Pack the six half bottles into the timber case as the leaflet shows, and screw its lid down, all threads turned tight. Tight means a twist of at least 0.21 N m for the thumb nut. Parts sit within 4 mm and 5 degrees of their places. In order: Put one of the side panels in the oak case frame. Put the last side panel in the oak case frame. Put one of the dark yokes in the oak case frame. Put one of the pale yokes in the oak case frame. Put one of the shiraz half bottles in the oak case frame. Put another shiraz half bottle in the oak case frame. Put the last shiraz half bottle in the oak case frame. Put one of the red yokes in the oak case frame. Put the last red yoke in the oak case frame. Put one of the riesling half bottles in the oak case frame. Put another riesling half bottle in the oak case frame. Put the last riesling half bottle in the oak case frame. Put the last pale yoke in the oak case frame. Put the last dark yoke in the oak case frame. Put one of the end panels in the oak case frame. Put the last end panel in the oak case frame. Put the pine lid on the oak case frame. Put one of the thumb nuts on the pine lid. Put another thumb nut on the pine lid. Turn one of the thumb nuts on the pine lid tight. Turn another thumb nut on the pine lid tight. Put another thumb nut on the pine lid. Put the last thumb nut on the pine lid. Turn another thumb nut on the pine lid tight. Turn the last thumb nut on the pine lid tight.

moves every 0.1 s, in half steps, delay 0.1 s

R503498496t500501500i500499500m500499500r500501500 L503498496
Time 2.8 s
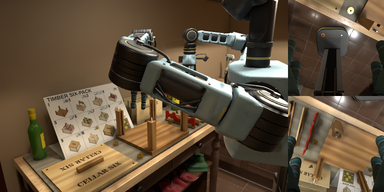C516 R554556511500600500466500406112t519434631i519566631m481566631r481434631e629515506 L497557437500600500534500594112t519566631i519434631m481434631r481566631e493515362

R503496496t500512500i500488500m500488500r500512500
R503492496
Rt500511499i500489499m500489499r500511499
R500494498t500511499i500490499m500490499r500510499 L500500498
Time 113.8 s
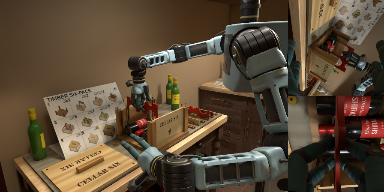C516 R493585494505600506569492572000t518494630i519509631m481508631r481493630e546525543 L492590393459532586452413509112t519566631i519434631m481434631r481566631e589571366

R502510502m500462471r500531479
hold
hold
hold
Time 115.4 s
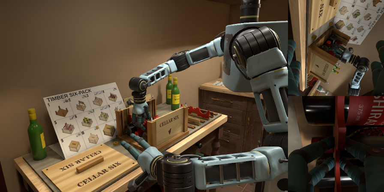C516 R493610494505600506568492572000t518494630i519509631m481508631r481493630e547535538 L492590393459532586452413509112t519566631i519434631m481434631r481566631e589571366

hold
R502500502500500500500
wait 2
Rt500520489i500471481m500470480r500524487
R504498501t500507497i500489495m500489495r500508496
Rt500499500i500501500m500501500r500499500
R504494501t500497500i500503500m500503500r500497500
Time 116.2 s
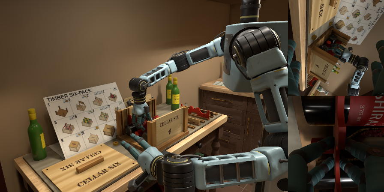C516 R493610494505600506568492573001t518493630i519510631m481509632r481492631e547535538 L492590393459532586452413509112t519566631i519434631m481434631r481566631e589571366

R502474502t500496500i500505500m500505500r500496500
R502448502t500492500i500507500m500508499r500492500
R502416502i500505500m500506499
R502392500t500495501r500496500
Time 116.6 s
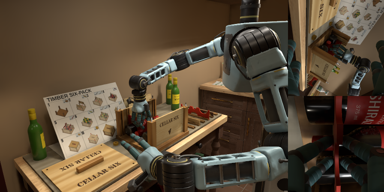C516 R493606494504600506568492573013t518486630i519516631m481515631r481486631e547534539 L492590393459532586452413509112t519566631i519434631m481434631r481566631e589571366

R504380501m500501500
R509380507
R539416536
R575458570498500500500
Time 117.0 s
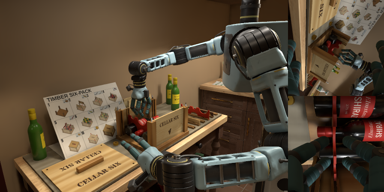C516 R493588494504600506568493573018t518483631i519517631m481517631r481483631e547527542 L492591393459532586452413509112t519566631i519434631m481434631r481566631e589571366

R606496601
R626514618496500501500
R635522625
R637524626
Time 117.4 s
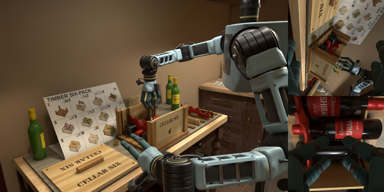C516 R507586509503600505569495573018t518483631i519517631m481517631r481483631e557525558 L492590393459532586452413509112t519566631i519434631m481434631r481566631e589571366

R639524626498502500500
R637524626
R637524626498502500500
R637524626498500500500
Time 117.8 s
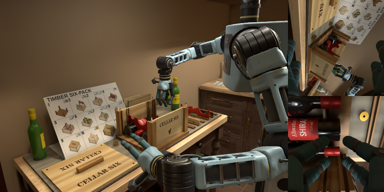C516 R530590531501600503569497572018t518483631i519517631m481517631r481483631e588522576 L492590393459532586452413509112t519566631i519434631m481434631r481566631e588571366

R639524626496500499500
R639524626
R637522624498502500500
R636522621
